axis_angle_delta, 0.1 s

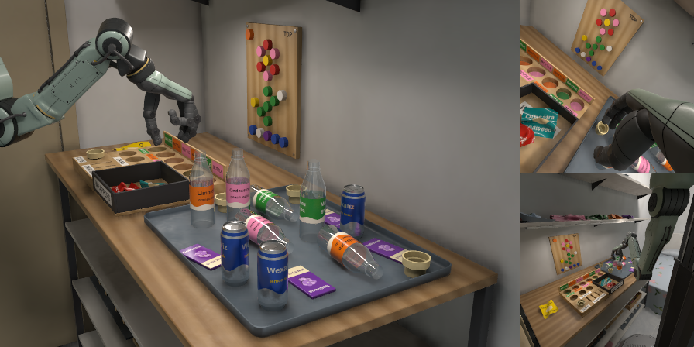R 270 -461 202, 0 0 -100, 84 -55 0, 46, tips 20 23 148, 30 89 150, 8 89 150, -13 49 80. Base. Camera -825 -1163 523, 87 38 -31, 40 -92 0

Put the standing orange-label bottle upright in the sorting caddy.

position: -1.5 -4.8 1.6; rotation: -0.22 -0.10 -0.97 2.1; gripper: 4.6; thumb: 0.0 0.0 0.0; index: 0.0 0.0 0.0; middle: 0.0 0.1 -0.1; ring: 0.0 -0.1 0.0
